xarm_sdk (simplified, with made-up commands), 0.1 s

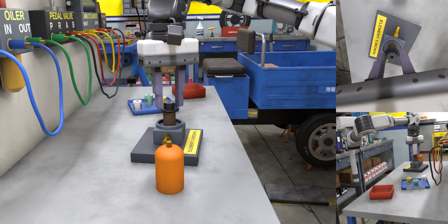R 668 74 105, 0 1 -100, 92 40 0, 32. Camera 643 675 266, 4 -96 -29, -100 -4 -2
arm.set_servo_cartesian([668.1, 73.8, 104.8, 179.9, -0.6, 113.7])
arm.set_gripper_position(251)

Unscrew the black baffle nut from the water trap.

arm.set_servo_cartesian([668.0, 73.6, 104.7, 180.3, -0.8, 85.7])
